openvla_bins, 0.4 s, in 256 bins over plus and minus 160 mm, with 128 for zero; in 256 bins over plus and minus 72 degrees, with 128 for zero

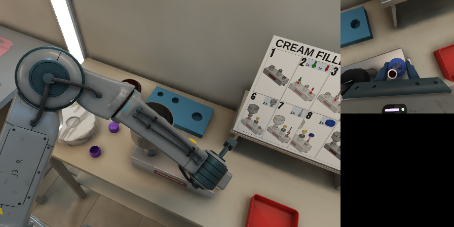R 129 177 721, 21 24 95, 79 52 -31, 46. Camera 765, 6 -59 -81

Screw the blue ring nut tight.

127 128 128 128 128 128 143
